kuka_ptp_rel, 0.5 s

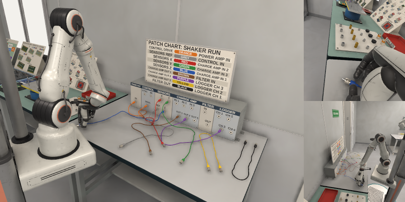R joints -31 16 145 -82 -46 66, 253 311 6, -27 7 -96, 13 99 3, 7, tips 24 46 154, 25 87 157, 9 62 105, -14 57 94, -30 55 84. Torso joints 501. Base. Camera -87 -875 705, 54 74 -41, 82 -58 3

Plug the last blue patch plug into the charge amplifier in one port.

PTP_REL {A1 0.12, A2 1.82, A3 -0.04, A4 2.51, A5 -0.19, A6 -2.67}
SET_thumb({thumb_x 0.9, thumb_y 0.5, thumb_z 0.4})
